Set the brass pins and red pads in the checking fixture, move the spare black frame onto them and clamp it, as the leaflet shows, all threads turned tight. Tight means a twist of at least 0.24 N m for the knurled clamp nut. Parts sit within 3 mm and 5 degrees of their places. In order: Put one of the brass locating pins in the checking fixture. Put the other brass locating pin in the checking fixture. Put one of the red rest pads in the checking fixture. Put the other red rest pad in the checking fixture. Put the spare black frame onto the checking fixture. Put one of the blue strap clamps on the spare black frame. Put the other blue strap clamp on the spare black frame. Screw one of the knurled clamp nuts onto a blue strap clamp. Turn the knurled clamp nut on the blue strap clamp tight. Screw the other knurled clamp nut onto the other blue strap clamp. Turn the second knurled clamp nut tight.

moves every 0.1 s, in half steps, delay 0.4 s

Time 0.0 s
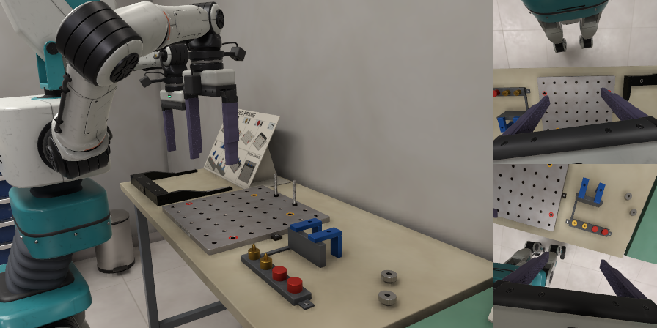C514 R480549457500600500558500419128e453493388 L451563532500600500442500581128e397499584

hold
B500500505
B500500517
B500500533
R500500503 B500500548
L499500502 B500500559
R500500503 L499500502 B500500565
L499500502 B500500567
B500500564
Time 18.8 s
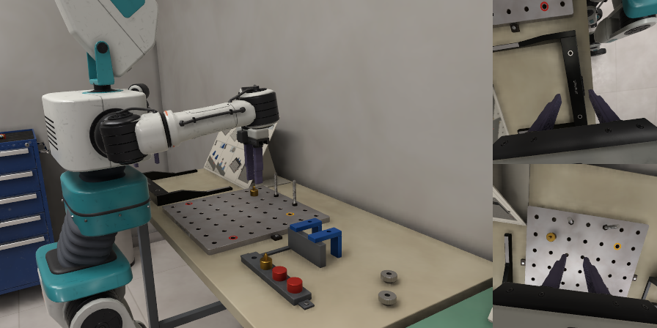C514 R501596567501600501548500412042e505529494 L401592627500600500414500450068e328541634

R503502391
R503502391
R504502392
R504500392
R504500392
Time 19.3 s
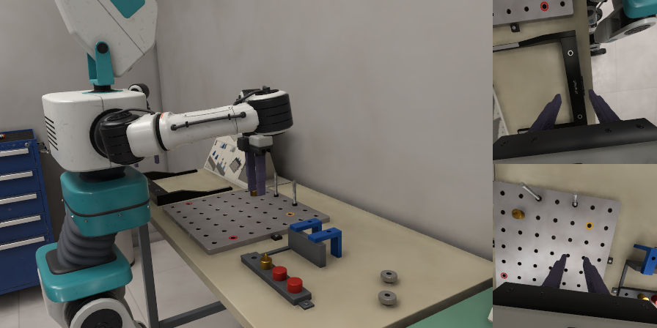C514 R502596537501600501548500412042e510528465 L401592627500600500414500450068e328541634

R504502392
R503502391
R501502392
R503504396
R503508402
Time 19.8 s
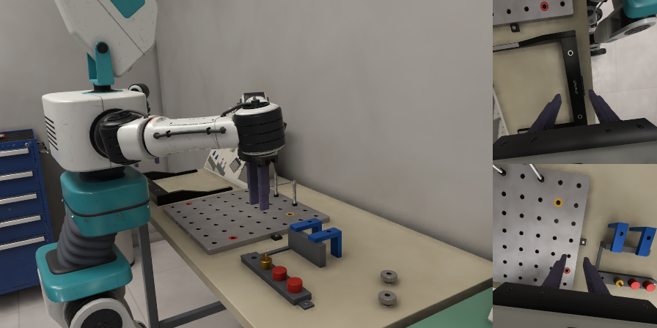C514 R503595507500600501548501412042e504531435 L401592627500600500414500450068e328541634

R503514412
R503522420
R502528428
R501526445
R502520462
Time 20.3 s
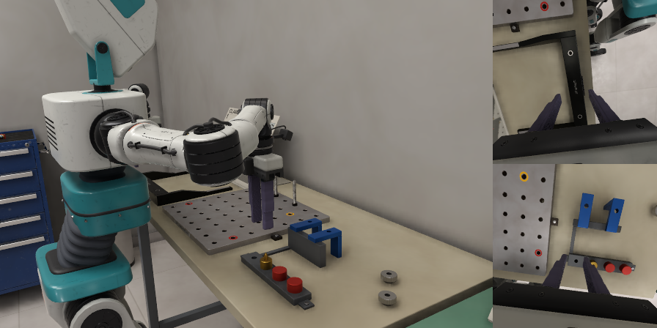C514 R504597479500600501548501412042e485536408 L401592627500600500414500450068e328541634

R502510480
hold
hold
hold
hold
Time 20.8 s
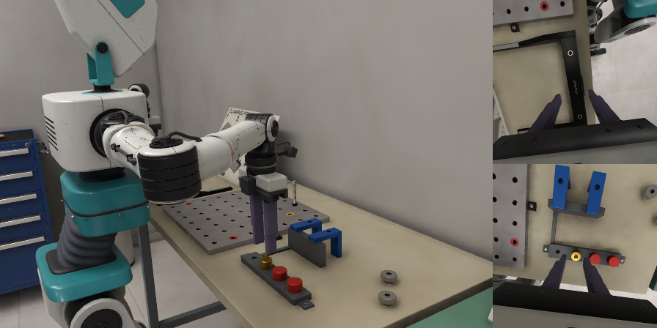C514 R505603464500600500548500412042e469539398 L401592627500600500414500450068e328541634

R500512500
R500526500
R501536498
R503538500
R502534501
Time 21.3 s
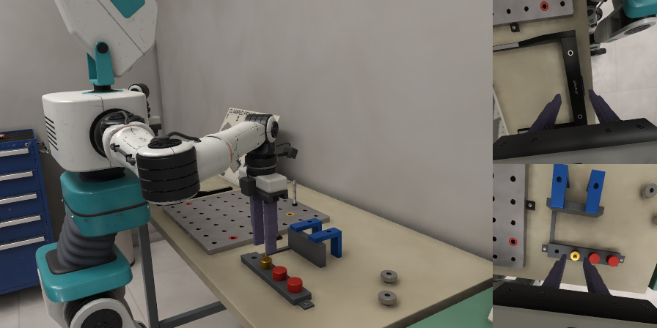C514 R505603463500600500548500412042e469539397 L401592627500600500414500450068e328541634

R500528500
R500514500
R500504500
hold
R498500499500500500460
